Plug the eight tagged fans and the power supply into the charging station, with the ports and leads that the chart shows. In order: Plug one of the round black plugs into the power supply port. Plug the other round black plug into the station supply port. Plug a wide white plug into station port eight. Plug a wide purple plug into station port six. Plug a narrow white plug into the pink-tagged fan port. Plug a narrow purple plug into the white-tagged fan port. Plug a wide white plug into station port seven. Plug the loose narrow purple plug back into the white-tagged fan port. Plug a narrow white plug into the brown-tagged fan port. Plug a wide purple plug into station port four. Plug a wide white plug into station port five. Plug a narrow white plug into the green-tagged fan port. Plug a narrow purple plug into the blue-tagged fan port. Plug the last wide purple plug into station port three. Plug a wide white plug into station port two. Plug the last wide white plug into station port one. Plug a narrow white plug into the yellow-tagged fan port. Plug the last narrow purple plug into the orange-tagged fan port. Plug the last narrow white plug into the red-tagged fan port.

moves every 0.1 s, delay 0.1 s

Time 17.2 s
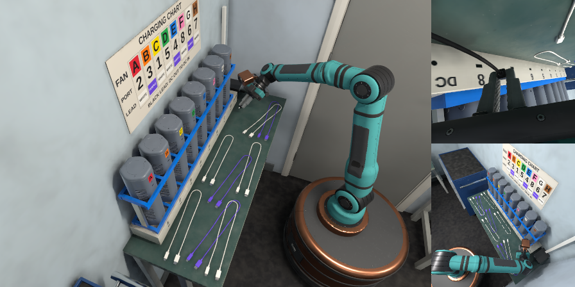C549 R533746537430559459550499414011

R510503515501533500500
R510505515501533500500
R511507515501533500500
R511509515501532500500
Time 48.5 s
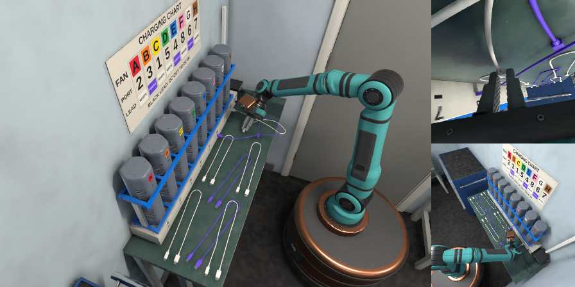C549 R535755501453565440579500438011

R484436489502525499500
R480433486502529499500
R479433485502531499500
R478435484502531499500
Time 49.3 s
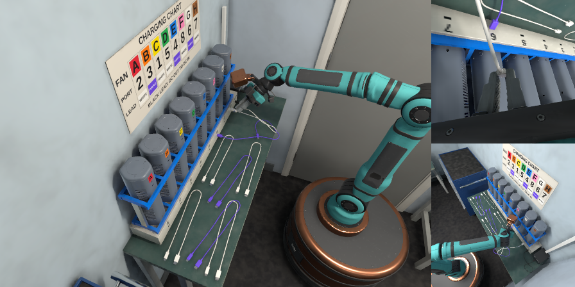C549 R521709492429569485520500402011

R480444486501530502500
R480450489501529504500
R480457493501527505500
R478466498501523505500
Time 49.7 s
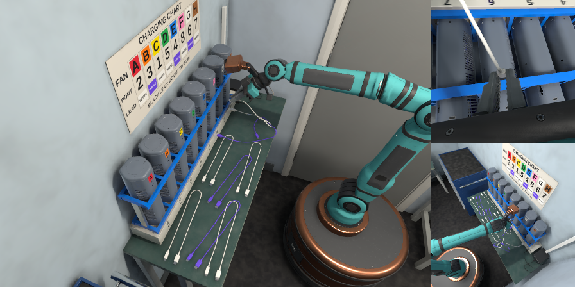C549 R515692488427568509488500401011

R477476502501518504500
R478486505501511503500
R482493505501506502500
R490497504
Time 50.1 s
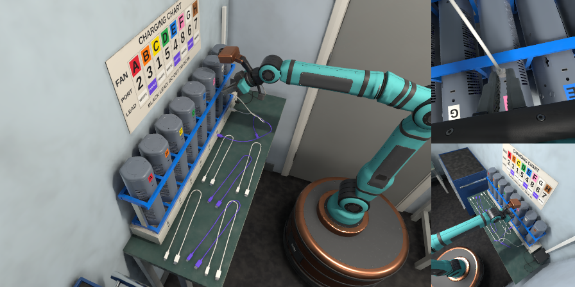C549 R506683488428564527465500406011

hold
hold
R501499500
hold
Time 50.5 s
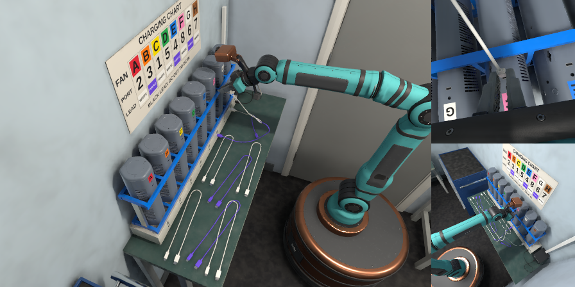C549 R504682489428564529463500407011

hold
hold
hold
hold
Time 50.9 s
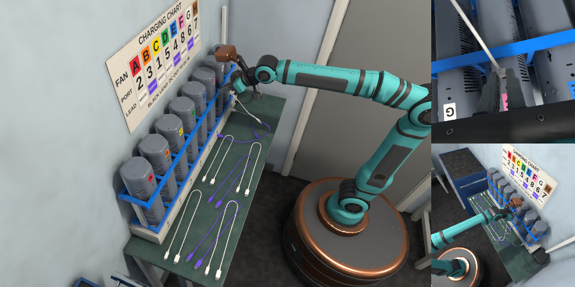C549 R503682489428564529463500407011

hold
hold
hold
hold
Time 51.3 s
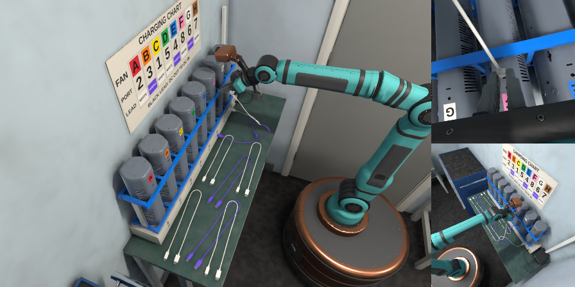C549 R504682489428564529463500407011

hold
R500498500
R498498501
R496498502
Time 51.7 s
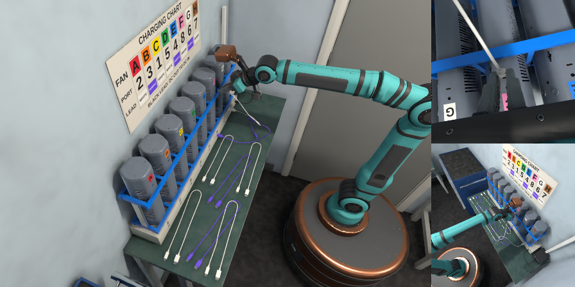C549 R503682489428564529463500407011

R495499503
R495499503
R495499503
R495498502
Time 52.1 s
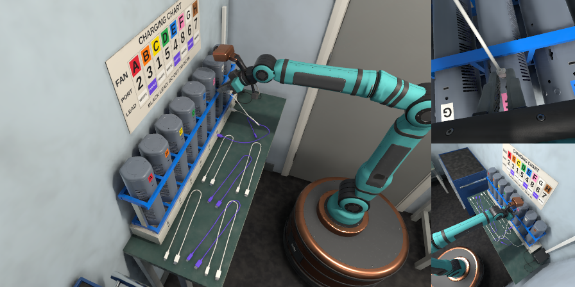C549 R501682490428564528463500407011

R494498502
R494498502
R494499502
R494499503
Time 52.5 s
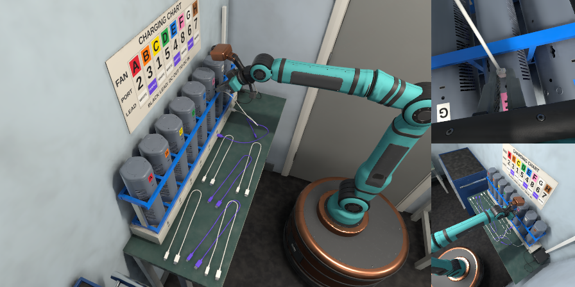C549 R499682491429564529463500407011

R493499503
R492499504
R492499503
R501499500500500501500
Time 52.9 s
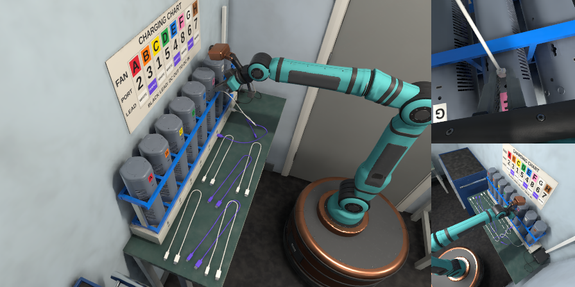C549 R498682492429565528463500407011

hold
hold
hold
hold
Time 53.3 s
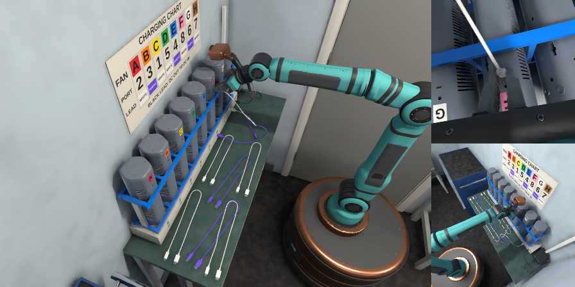C549 R498682492429564528463500407011

hold
R502500499
R504500499
hold
hold
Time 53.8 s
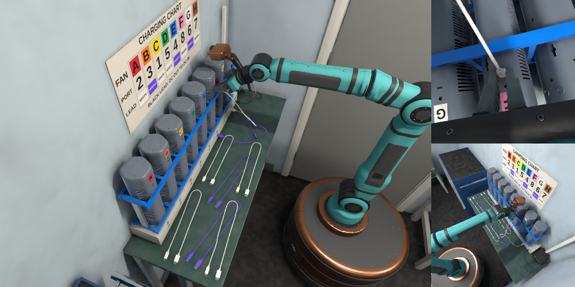C549 R498682492428564528463500407011

hold
hold
R502499499500500500515
R502499499500500500511
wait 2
